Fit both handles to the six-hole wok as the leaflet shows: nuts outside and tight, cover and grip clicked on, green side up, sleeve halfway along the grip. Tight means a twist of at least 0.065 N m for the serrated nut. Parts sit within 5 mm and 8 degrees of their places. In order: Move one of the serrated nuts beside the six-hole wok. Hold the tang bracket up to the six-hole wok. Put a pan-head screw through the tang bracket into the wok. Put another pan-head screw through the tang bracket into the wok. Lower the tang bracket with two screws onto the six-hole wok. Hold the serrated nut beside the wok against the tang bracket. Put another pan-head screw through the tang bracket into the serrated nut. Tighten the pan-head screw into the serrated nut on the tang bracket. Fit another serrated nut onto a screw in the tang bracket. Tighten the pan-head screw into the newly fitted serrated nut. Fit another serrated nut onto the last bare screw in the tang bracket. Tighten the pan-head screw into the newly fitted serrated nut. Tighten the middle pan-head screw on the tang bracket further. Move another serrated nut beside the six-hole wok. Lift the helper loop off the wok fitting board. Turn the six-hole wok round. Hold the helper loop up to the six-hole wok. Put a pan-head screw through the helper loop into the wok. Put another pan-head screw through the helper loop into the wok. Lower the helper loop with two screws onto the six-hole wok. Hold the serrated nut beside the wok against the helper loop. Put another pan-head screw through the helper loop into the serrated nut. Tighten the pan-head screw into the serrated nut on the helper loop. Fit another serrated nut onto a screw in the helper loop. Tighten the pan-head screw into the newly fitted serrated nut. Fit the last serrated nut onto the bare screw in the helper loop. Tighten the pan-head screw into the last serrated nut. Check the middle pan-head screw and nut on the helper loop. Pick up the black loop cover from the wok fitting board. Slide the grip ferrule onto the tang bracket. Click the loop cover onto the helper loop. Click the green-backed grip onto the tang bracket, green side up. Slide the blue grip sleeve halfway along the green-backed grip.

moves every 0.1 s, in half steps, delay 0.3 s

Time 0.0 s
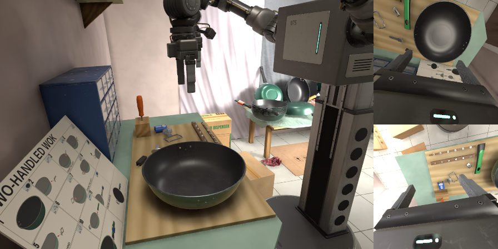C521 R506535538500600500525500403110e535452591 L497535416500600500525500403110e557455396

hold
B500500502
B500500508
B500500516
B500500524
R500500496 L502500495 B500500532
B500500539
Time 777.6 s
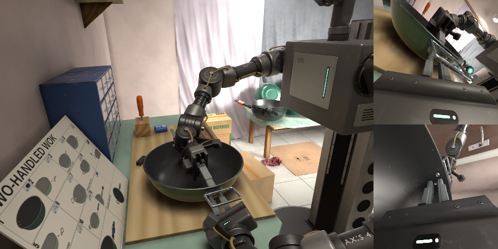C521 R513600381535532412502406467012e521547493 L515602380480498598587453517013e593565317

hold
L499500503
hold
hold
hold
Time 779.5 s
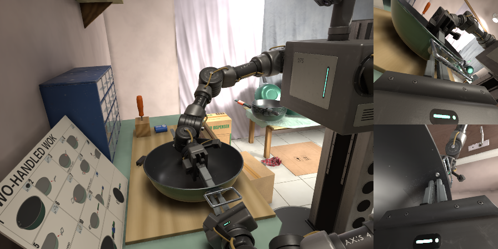C521 R513600381535532412502406467007e521547493 L515602380480498598587453517008e593565317

L498500501488490527500
L498500501490490527500
L498500501490492527500
L498500501489492525500
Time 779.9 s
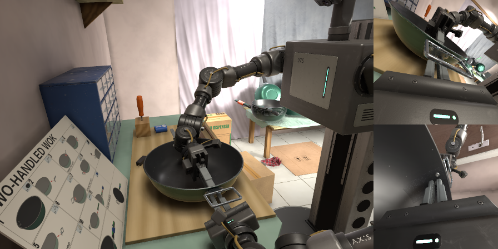C521 R513600381535532412502406467007e521547493 L514602380474501597591468525008e595563316

L500498500492494517500
hold
hold
L498498501495496513500
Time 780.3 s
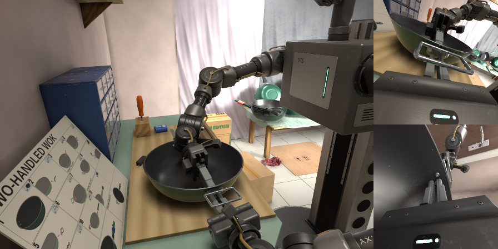C521 R513600381535532412502406467007e521547493 L514602379468502595594487532008e598562314

L498498501489492525500
L498498501487490530500
L498500501488488532500
L498500501488488532500
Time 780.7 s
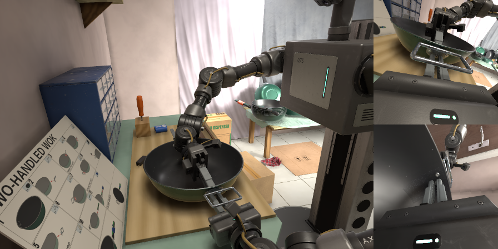C521 R513600381535532412502406467007e521547493 L514602379466503594594493534008e598562314

L500500500487488530500
L500500500487490530500
L498500501487490530500e503494497
L498500501486490531500
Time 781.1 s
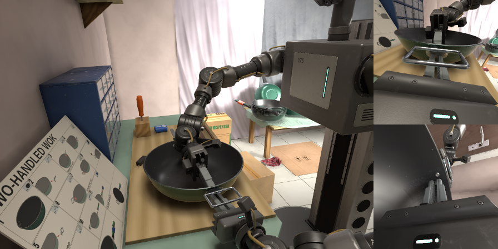C521 R513600381535532412502406467007e521547493 L514602379457502590589517542007e601562312

L498500501487490528500
L500500500491494519500
hold
R500500500
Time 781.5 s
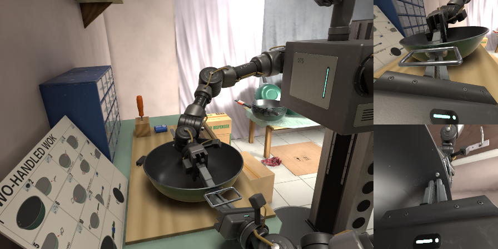C521 R513600381535532412502406467007e521547493 L513602379450500587580539546007e602561312

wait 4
L501502502
hold
hold
L501502502498500501510
L501502502500500500505
hold
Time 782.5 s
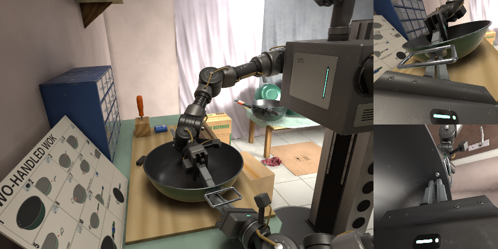C521 R513600381535532412502406467007e521547493 L513602379448498585575547547007e603562312

hold
L500500500502502495500
L501500502507506481500
L501500502511510471500
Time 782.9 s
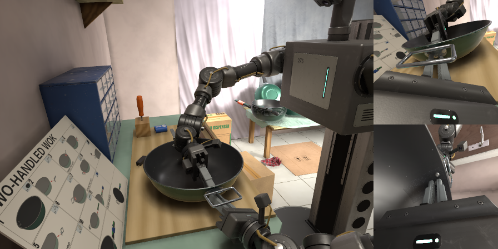C521 R513600381535532412502406467007e521547493 L513602379448498585575547547012e603562312

L501498502514512467500
L501498502514512467500
L501500502514512467500
L501500502514512467500
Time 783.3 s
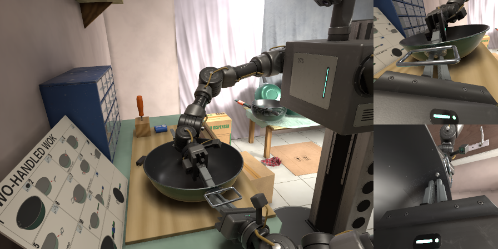C521 R513600381535532412502406467007e521547493 L514602379451500587581536545012e602561312

L503502501514512467500
L503500501512512468500
L503500501512512468500
L501498502512512468500
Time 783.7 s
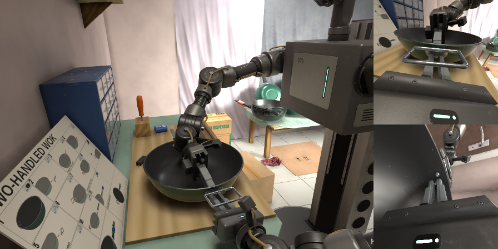C521 R513600381535532412502406467007e521547493 L514602379459502591591512540012e600561312

L501500502514512467500
L501498502514512469500
L503500501514510467500
L502500499514512467500
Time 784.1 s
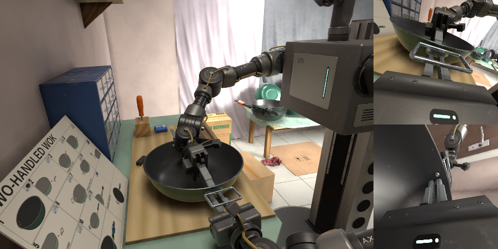C521 R513600381535532412502406467007e521547493 L514602380468503595594488532012e597561314

L503500501512512468500
L501500502511510475500
hold
hold
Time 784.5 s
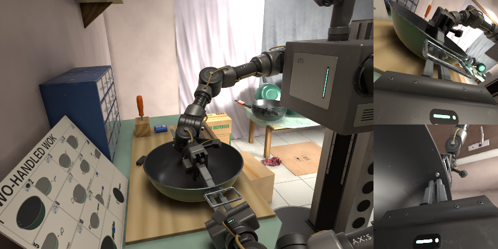C521 R513600381535532412502406467007e521547493 L515602380476500597590463522012e595564316

hold
hold
hold
L500498500500500500488
hold
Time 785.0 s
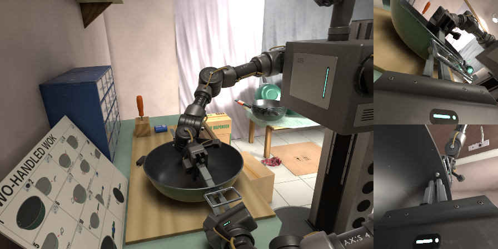C521 R513600381535532412502406467007e521547493 L515602380480498598587453517012e593565317

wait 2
L498500501498498505500
L498500501493494514500
L498500501489490523500
L498500501488490527500
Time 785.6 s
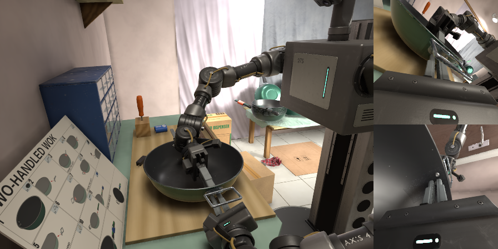C521 R513600381535532412502406467007e521547493 L515602380480498598586453517007e593565317

L498500501489490529500
L498498501488490527500
L498498501488490527500
L498498501488490527500
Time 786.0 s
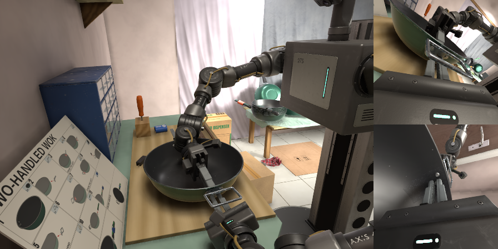C521 R513600381535532412502406467007e521547493 L515602380475501597591465523007e595563316

L500498500492492521500
L500498500
hold
hold
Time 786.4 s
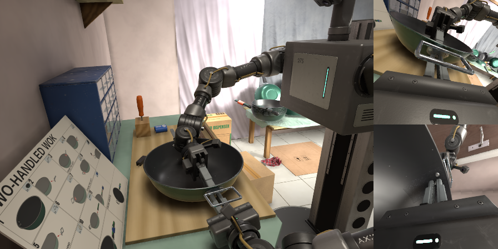C521 R513600381535532412502406467007e521547493 L514603380469503595594485531008e597562314

hold
L500496500
L500494500
hold
hold
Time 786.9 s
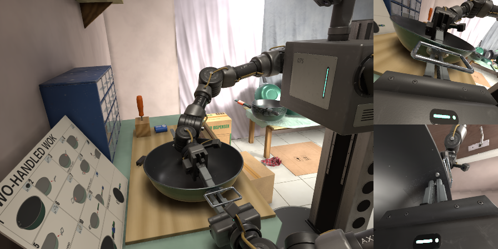C521 R513600381535532412502406467007e521547493 L514603380467503594594489533008e598562314

hold
L500496500496496515500
L500496500490490527500
L500496500488488532500
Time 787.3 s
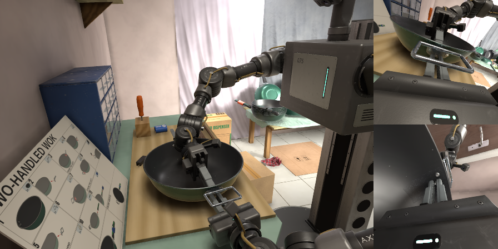C521 R513599381535531412502406467007e521547493 L514602380467503594594489533008e597561314

L500496500488488532500
L499496498487490535500
L499496498489490534500
L502494499488490532500
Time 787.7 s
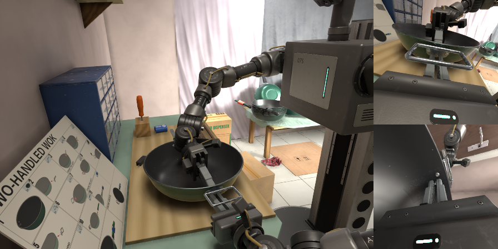C521 R513599381535531412502406467007e521547493 L514602380462504592592504538007e599561313

L502494499488490532500
L502494499489490534500
L502494499490490531500
L503494501494494520500
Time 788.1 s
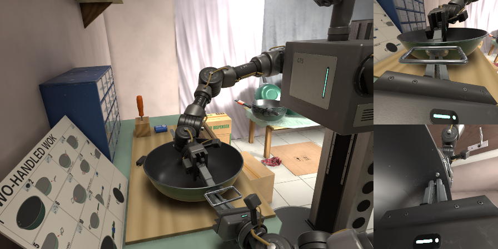C521 R513599381536531412502405467007e521547493 L513602379453502588584531545007e602561312

L503494501
hold
hold
R500500500500500500500 L500500500500500500500
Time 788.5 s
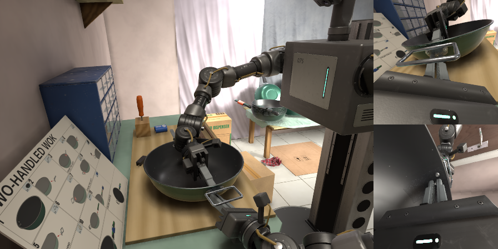C521 R514599381536531412502405467007e521547493 L513602379447500585575547547007e603562311

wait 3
R501498502500500500510 L501498502500500500510
R501498502500500500505 L501498502500500500507
hold
R500500500 L500500500
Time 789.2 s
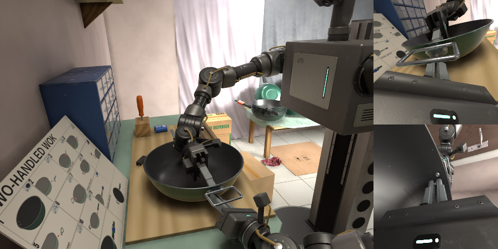C521 R514599381536531412502405467007e521547493 L513602379447499585575547547007e603562312

hold
hold
hold
hold
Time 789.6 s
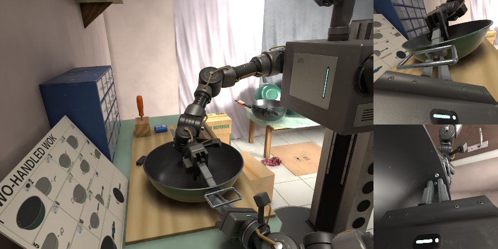C521 R514599381536531412502405467012e521547493 L513602379447499585575547547014e603562311

hold
hold
L500502500501500502500
hold
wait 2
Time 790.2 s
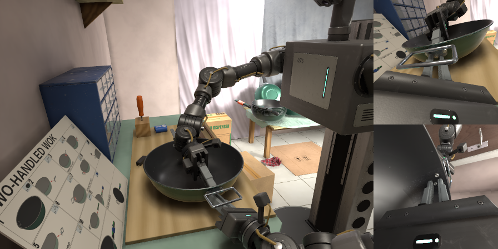C521 R514599381536531412502405467012e521547493 L513602379447499585575547547014e603562312

R494498511502502499500 L508498494503504497500
R490496520504504494500 L513498485506506489500
R489496518515514466500 L510500484510508480500
R497498508528524432500 L507500490513510472500
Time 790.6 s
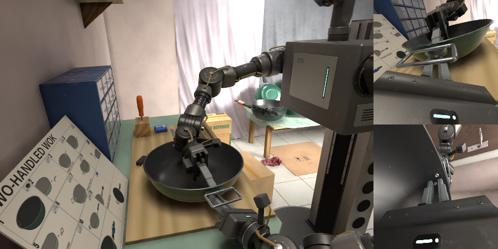C521 R514599381536531412502405467012e521547493 L513602379447499585575547547014e603562312

R499500503537532413500 L506502493514512467500
R500500500539534407500 L505500491514512467500
R500498500538532410500 L504500489512512468500
R500500500538532410500 L508502488512512468500
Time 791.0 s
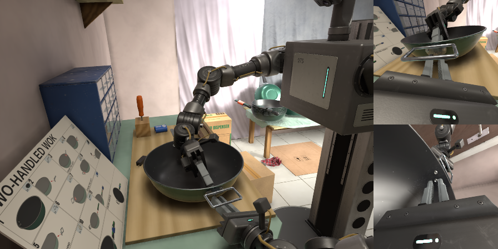C521 R512598384535532412477412459012e520547497 L515602376452500588582534545014e604562311

R500500500538532410500 L515500475510510473500
R499492503536532415500 L527500463506508480500
R496458515523520445500 L545498444504504489500
R489420529510508478500 L562496438
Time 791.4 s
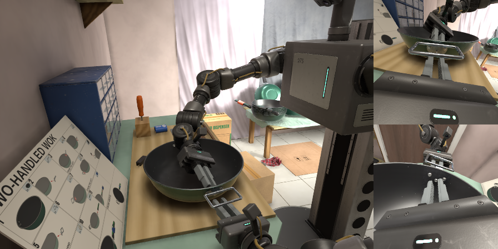C521 R512599384535532412422458454012e520551499 L516603374460502592591510540014e603561312

R484406542504502498500 L584494448
R484418556507500501500 L594486470499500498526
R481440573519502502500 L573470497498500486500
R478456590529504502500 L544454515497498470500
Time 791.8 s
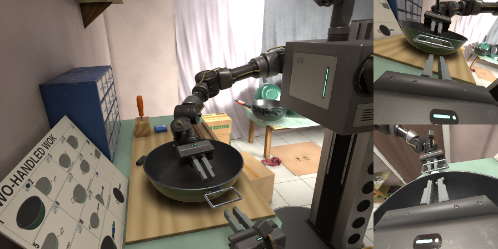C521 R511591387535532412407501463012e518549504 L524603364463503593593500537014e609559309

R476470601537504503500 L527448525496498462500
R473476607539504504500 L525450526495498460500
R475480608539506504500 L523454527495496460500
R475482608539508504500 L520460528493494461500
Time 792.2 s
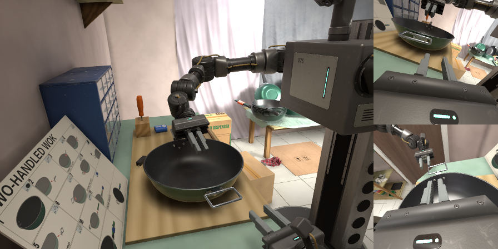C521 R507577401533542416406504466012e515534517 L539597361463507593592491538038e623549303

R473482609539508504500 L514464535493494461500
R472480610538508507500 L509468544494492463500
R472480610538508507500 L506472550494490463500
R472478612538508507500 L504476556496490462500
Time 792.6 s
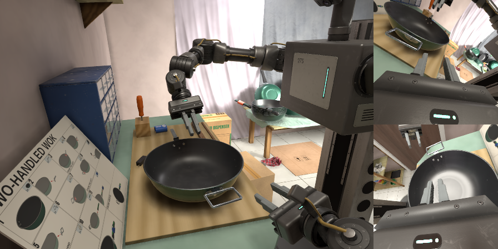C521 R503573423528564428404510472012e516516529 L543588367464521591585468542040e630540301

R474478611538510507500 L501480564494488463500
R472478612539510508500e533422509 L496484568494488463500
R472478612539512508500e534426502 L494486569495486465500
R472478612537512509500e533434500 L494488567495486465500e443488505
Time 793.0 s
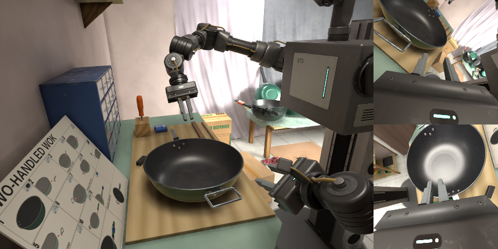C521 R497569445521581446403513482012e521500536 L545582376465535587571449549040e631537301

R472478612537512509500 L494488567492484464500
R472476612537512509500 L493488565493482466500
R471476613536512512500e523462494 L493490561493482466500
R473476607536512512500e520470495 L492492554493480466500
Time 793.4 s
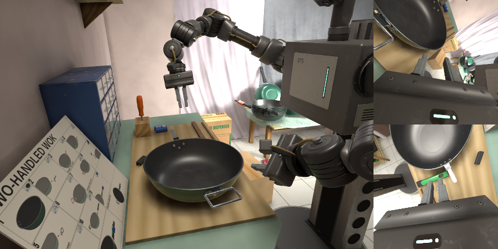C521 R492564468512594467401511493012e527486539 L544579390468547582551435557040e622536302

R477480588529510511500 L488490545491480467500
R483484563521506508500 L484492536492478468500
R491492533 L480494524492478468500
R496496511505500502500 L477496513492478468500
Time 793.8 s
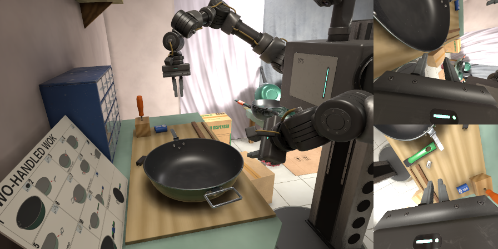C521 R487559490503599490400504504012e533478539 L543577403470559575526429566040e607532305

L471498498491476471500
L467498486491474471500
L464500475491474471500
L460502466490474474500e472468520
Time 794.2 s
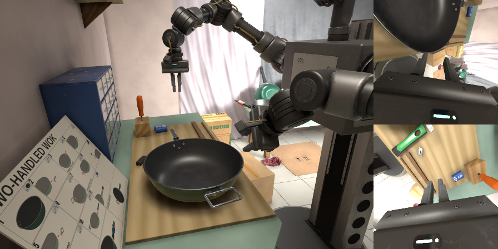C521 R485557499500600499400500507012e534475538 L539576408474569567500430572040e593527311

L457504456490474474500
L455502450490472474500
L452502445488472475500
L453504447487472477500
